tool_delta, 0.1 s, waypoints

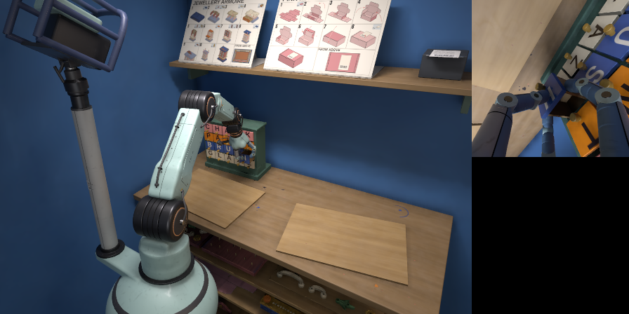R -4 715 1354, 19 94 28, 50 -34 80, 37, tips 0 -10 142, 32 13 146, -32 13 146. Base. Camera 871, -3 47 88, 100 6 0

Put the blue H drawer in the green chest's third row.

R500499500500500500506t500496500i503503500m496503500
